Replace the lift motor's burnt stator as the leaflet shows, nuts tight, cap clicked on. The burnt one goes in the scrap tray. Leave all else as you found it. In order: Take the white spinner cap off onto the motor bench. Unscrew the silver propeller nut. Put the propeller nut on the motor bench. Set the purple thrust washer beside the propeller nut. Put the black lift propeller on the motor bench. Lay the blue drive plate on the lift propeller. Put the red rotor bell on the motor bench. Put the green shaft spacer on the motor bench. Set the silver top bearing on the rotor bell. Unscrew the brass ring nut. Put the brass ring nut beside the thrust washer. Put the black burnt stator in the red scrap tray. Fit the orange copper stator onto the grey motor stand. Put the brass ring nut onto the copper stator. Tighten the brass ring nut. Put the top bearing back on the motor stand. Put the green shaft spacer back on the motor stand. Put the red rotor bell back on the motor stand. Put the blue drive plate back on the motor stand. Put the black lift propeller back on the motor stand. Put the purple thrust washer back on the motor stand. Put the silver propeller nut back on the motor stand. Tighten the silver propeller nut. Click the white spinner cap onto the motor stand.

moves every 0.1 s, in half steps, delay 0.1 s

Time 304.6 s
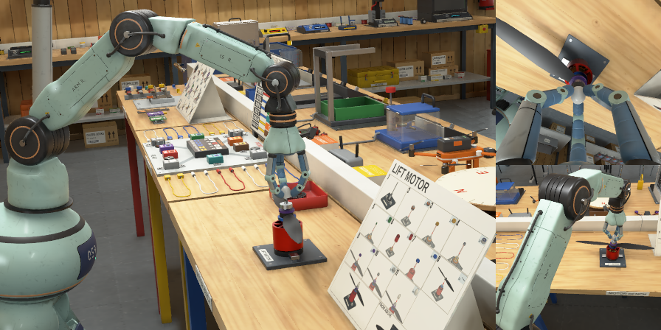C514 R513625678500600500523500403018t500484646i514509646m484509646e434534701

R500506500
R500506500
R500506500
hold
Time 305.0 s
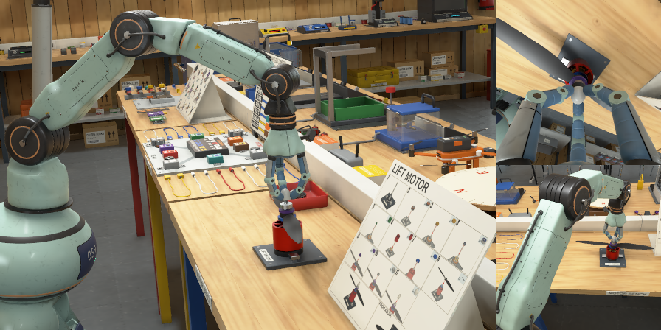C514 R513626677500600500523500403018t500484646i514508646m484509646e435535701

hold
hold
R500508500
R500516500
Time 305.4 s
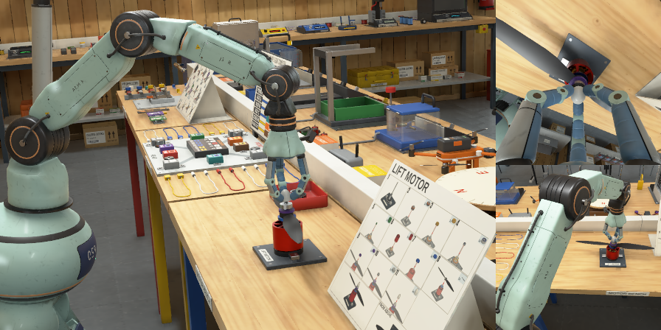C514 R513627677500600500523500403018t500484646i514508646m484509646e435535701

R502518499
R500520500
hold
hold
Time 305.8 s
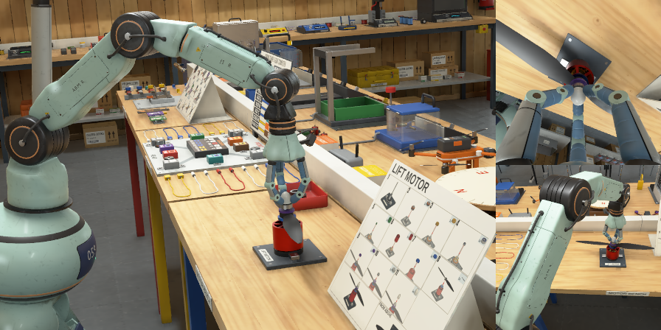C514 R513629677500600500523500403018t500484646i514508646m484509646e435535701

R502508499
R502502499
R502498499
R500494500
hold
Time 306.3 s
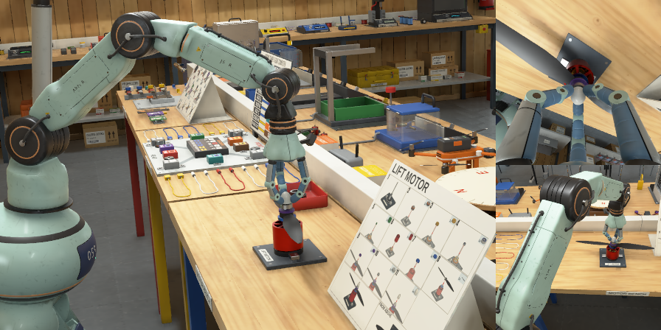C514 R513628677500600500523500403018t500483646i514508646m484509646e435535701

hold
R500498500t500508497i490494495m511495495
R502500499t500503499i497498498m504498498
Rt500499500i501501500m499501500
R500498500t500497500i503502500m497502500
R500490500t500495500i504503500m496503500
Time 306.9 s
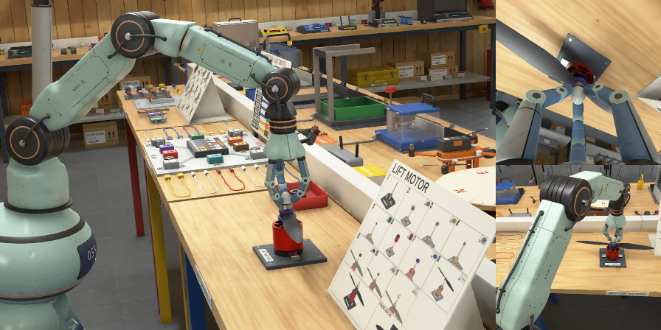C514 R513628677500600500523500403022t500481647i516509646m482510647e435535701

R500480500t500483500i515509500m485509500
R500468500t500473500i524514500m477513500
R500458500t500465500i532518500m470518500
R500454500t500470500i528515500m474515500
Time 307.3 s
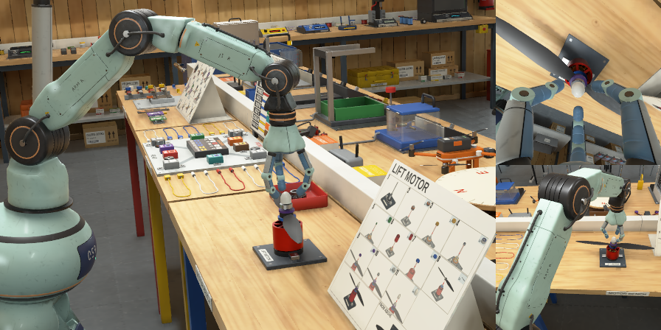C514 R513622677500600500523500403060t500461647i531519647m467519647e434534701

R499458498500498500500
R497458499500486500500t500492499
R496460501500472500500
R495460504501472502500
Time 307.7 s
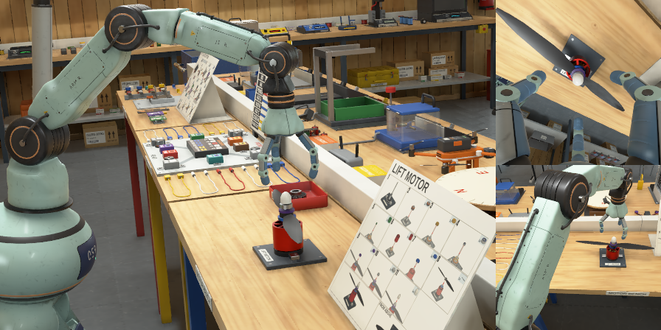C514 R512613677500600500530500405109t500437647i554531647m446531647e432531702

R494460502501478502500
R490460503500480500500
R485464505500480500500
R477470507500480500500
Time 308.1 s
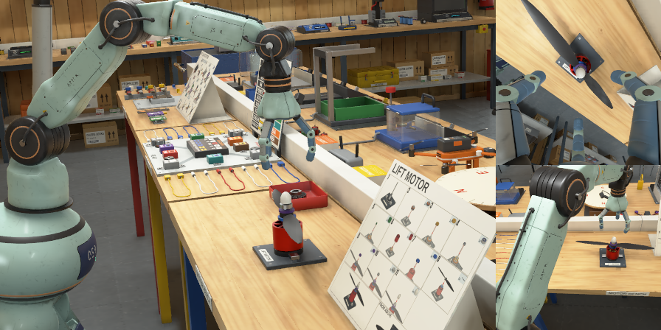C514 R511604678500600500546500411109t500437646i554531647m446531647e429528703

R471476507500480500500
R467486508500482500500
R465496509501484502500
R469498509501486502500
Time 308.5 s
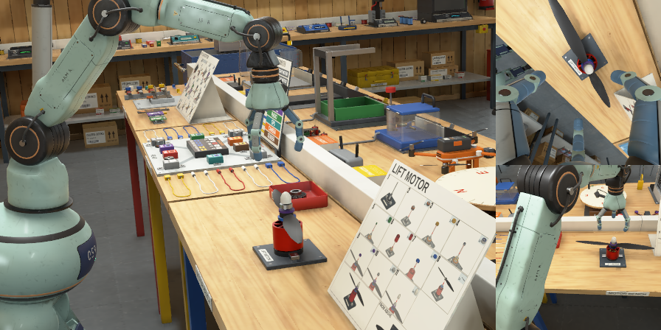C514 R503600680500600500560500420109t500437646i554531647m446531647e421521705

R475500508500488500500
R481500506500490500500
R486500502501492502500
hold
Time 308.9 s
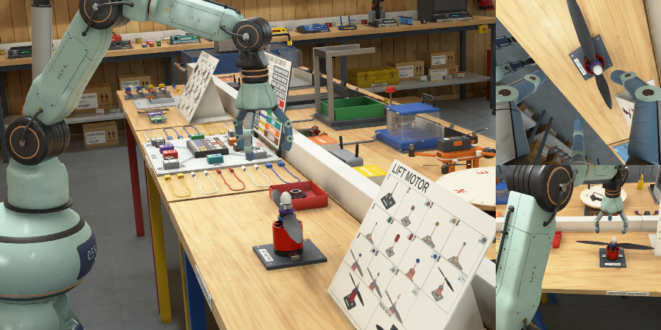C514 R499600681500600500566500425109t500437646i554531647m446531647e418518706

R498500501
hold
hold
hold
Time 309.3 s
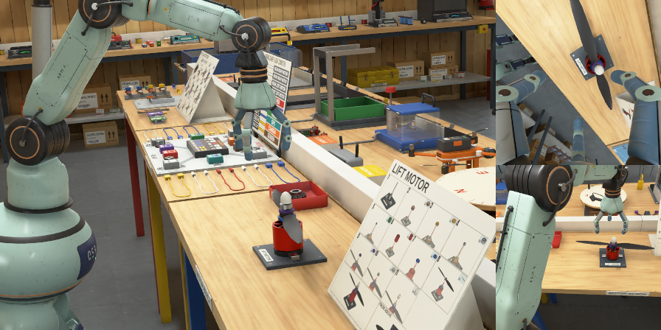C514 R498600681500600500567500425109t500437646i554531647m446531647e418518706

hold
hold
hold
hold
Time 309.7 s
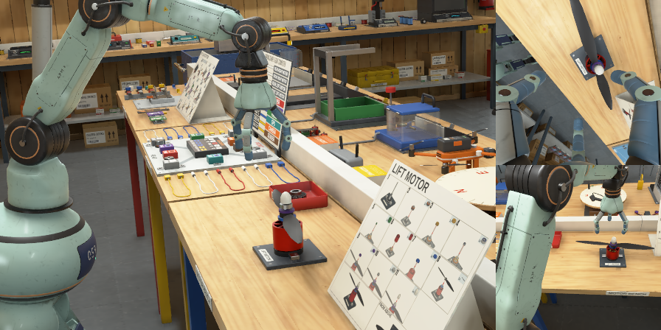C514 R498600681500600500567500425109t500437646i554531647m446531647e418518706

done
